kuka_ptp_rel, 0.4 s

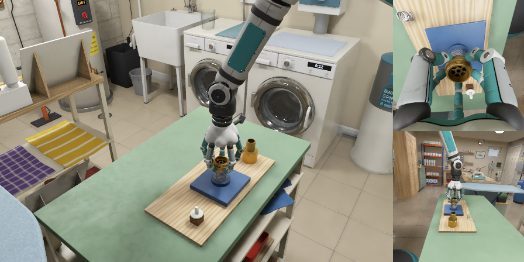R joints -5 54 100 0 26 -105, 579 47 109, 0 0 -100, -34 94 0, 52, tips 0 -33 147, 33 -11 147, 20 28 147, -20 28 147, -33 -10 147. Torso joints 862. Base. Camera 267 775 730, 40 -74 -54, -88 -47 -2

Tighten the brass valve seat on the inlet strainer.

PTP_REL {A1 0.08, A2 0.04, A3 -0.04, A4 0.19, A5 -0.03, A6 27.94}
GRIP(34.8)
SET_thumb({thumb_x 0.0, thumb_y 6.5, thumb_z -3.1})
SET_index({index_x -9.4, index_y 2.9, index_z -4.2})
SET_middle({middle_x -6.0, middle_y -7.3, middle_z -4.1})
SET_ring({ring_x 4.8, ring_y -7.3, ring_z -3.4})
SET_little({little_x 9.4, little_y 2.4, little_z -4.3})
